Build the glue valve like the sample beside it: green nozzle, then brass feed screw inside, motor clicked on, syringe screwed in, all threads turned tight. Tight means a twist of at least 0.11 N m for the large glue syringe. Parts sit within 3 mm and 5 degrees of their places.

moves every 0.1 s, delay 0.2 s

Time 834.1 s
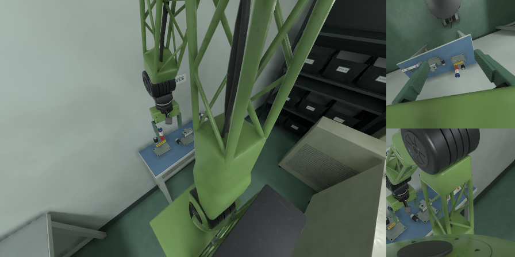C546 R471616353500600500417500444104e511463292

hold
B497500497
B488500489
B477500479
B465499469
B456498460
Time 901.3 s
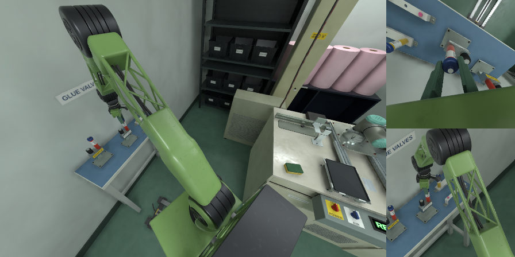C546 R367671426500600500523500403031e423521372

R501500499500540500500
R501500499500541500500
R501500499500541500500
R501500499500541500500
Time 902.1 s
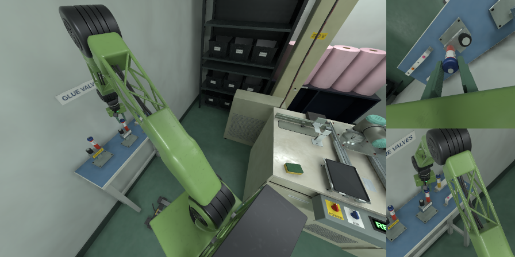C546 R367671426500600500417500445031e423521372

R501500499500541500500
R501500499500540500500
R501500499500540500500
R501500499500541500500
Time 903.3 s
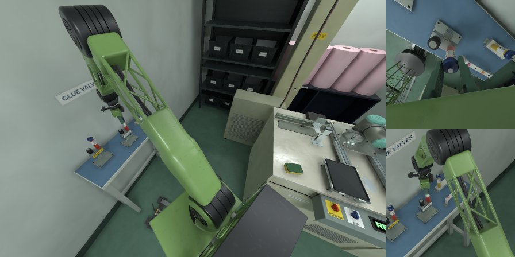C546 R367671426500600500469500595031e423521372

R500500499500541500500
R501500499500541500500
R501500499500534500500
R501500499500519500500
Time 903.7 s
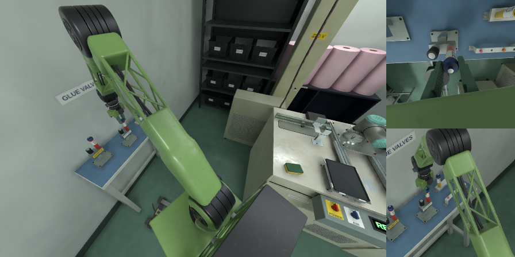C546 R367671426500600501528499596032e422522372

hold
R500500500
hold
R500500500500501500515
hold
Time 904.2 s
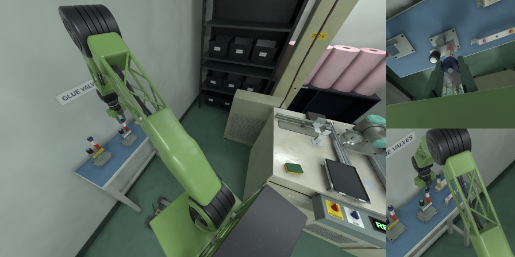C546 R367671426500600501549499587030e422521372

hold
hold
R500495500500500500519
R500484500
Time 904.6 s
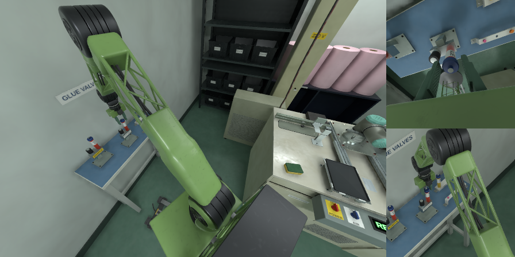C546 R367671426500600501550499587046e422521372

R503473497
R508466492
R514465486499500500539
R521469480
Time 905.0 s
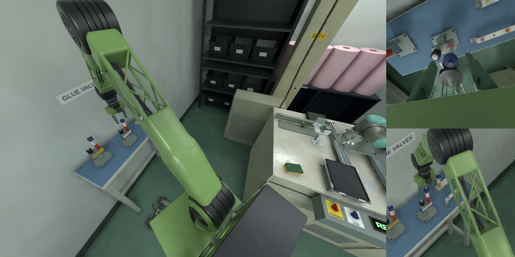C546 R367665425500600501550499587065e425517370

R524477478
R521484479
R514490486
R506496494500500499500
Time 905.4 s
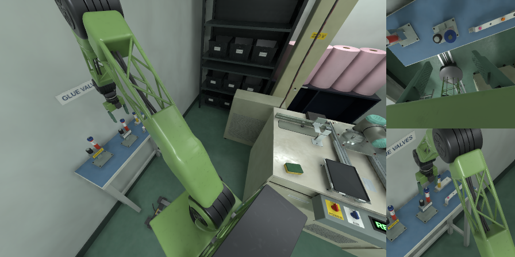C546 R376651417500600500550500587099e434505362

R502499499
hold
R500500500
hold
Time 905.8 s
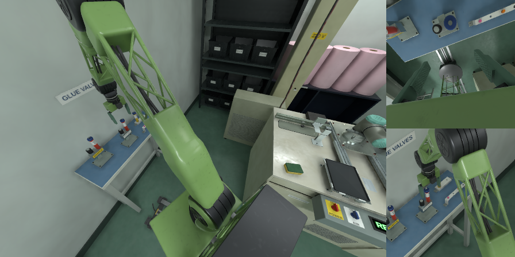C546 R380649414500600500550500587104e437502358

hold
hold
hold
hold
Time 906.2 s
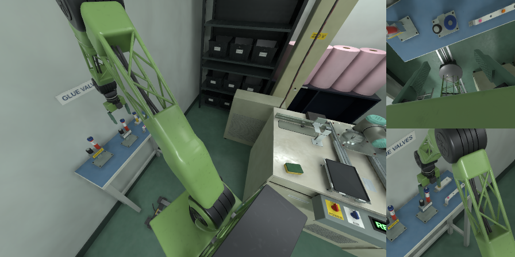C546 R379649414500600500550500587104e437502358

hold
hold
hold
hold
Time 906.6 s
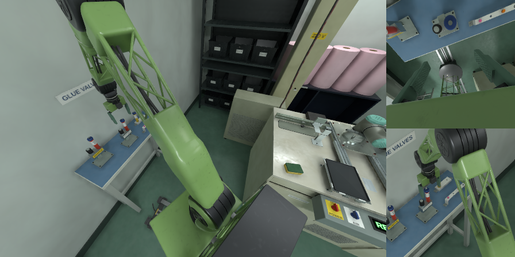C546 R379649414500600500550500587104e437502358

done
